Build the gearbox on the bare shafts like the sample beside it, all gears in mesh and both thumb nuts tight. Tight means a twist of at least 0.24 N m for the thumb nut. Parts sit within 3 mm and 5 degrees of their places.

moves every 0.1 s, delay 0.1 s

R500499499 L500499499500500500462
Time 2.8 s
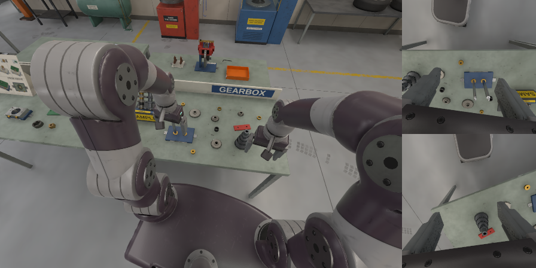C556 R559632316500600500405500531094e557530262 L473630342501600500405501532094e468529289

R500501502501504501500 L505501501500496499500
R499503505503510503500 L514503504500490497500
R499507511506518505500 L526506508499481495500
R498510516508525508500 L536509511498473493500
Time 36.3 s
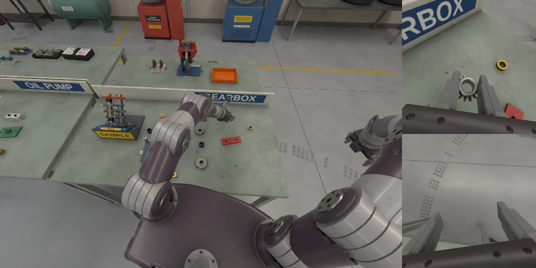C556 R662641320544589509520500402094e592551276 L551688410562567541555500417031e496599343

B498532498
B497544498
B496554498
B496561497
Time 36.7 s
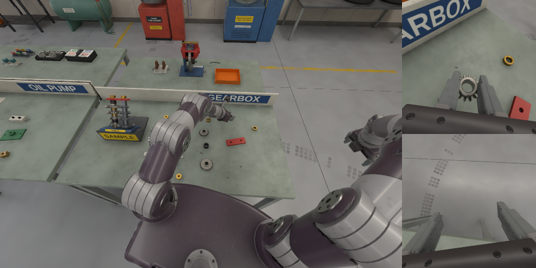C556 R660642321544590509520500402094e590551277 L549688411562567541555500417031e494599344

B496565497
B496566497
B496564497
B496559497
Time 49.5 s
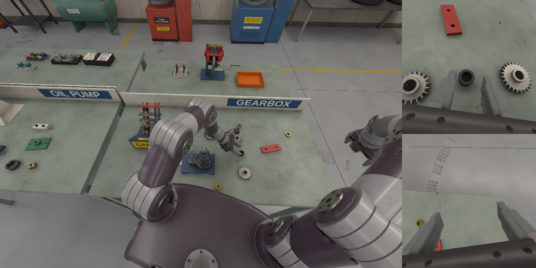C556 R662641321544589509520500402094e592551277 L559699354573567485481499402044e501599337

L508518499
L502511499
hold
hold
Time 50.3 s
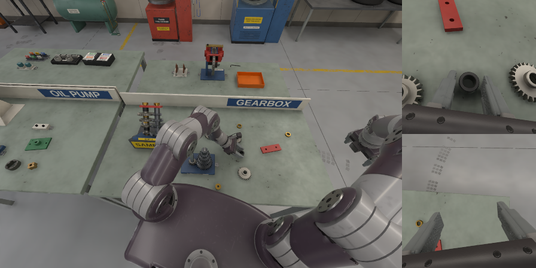C556 R662641321544589509520500402094e592551277 L563707354573566486481500402044e504607336

L499499499500500500470
hold
L499493500
L499482500
L492469500500497500500
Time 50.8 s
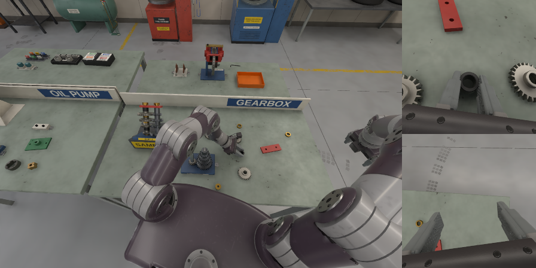C556 R662641320544589509520500402094e592551277 L563706354573567486481500402030e504606336

L480458499500493500500
L469453498500490500500
L462453498500489500500
L459455498499489500500
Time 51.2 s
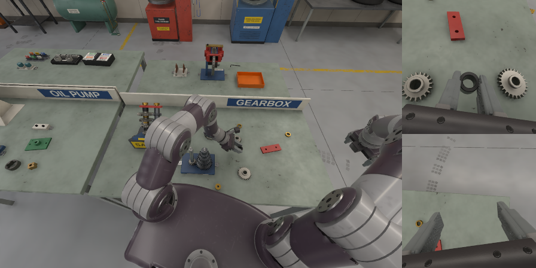C556 R662641320544589509520500402094e592551276 L556691354574567493490501400030e499590334

L459456498499489500500
L458456497499489500500
L457457495500489500500
L457458493500489500500
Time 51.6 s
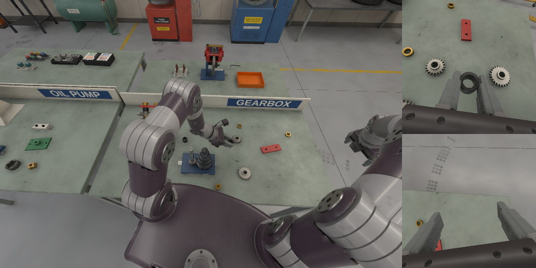C556 R662641321544589509520500402094e592551277 L539673353574567505507500400030e487570327

L456459491500488500500
L454463488499488500500
L452468485499489500500
Re500501500 L449476483499491500500e470475476
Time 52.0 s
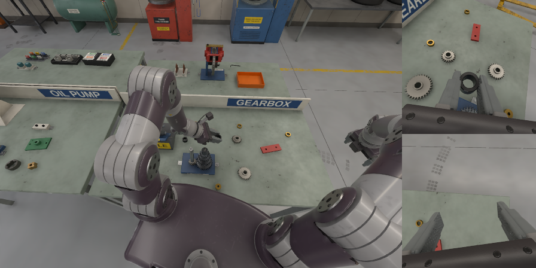C556 R662641321544589509520500402094e592551277 L521656349572567518524500403030e474553315

L445486481500494500500
L446495482500497500500
L451502483
L464509486
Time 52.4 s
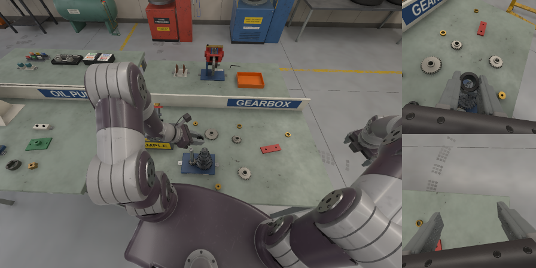C556 R662642321544589509520500402094e593552277 L499650342571566525533500406030e461547307

L480515492
L492514496
L497507498
L499501499
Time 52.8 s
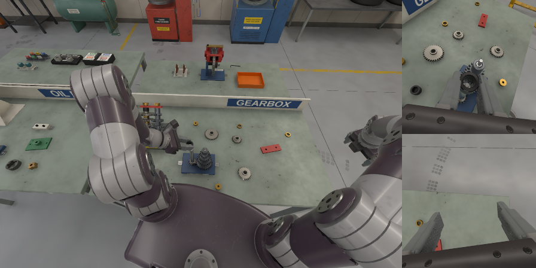C556 R662642321544589509520500402094e593552277 L490655338570567525533500406030e454550309

hold
hold
L500500499
L501502500
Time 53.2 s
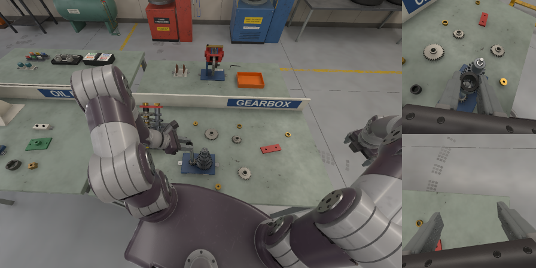C556 R662642321544589509520500402094e593552277 L490656338570567525533500406030e453550310

L502504500
L502504499
L502504499
L501504499
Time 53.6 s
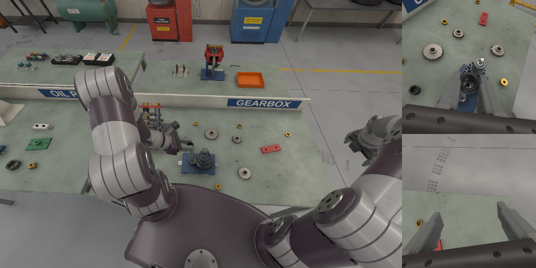C556 R662642321544589509520500402094e593552277 L490657339570567525533500406030e454552311

L500504499
L499505499
L499505499
L499505499
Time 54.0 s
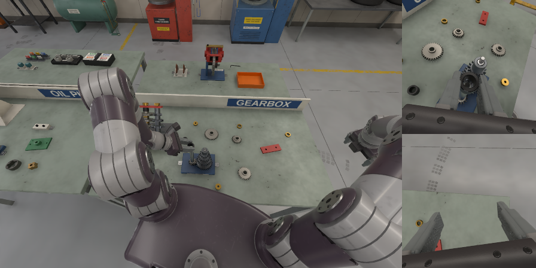C556 R662642321544589509520500402094e593552277 L491660339570567525533500406030e454554312

L499504499
L500504499
L500505499
L499505499
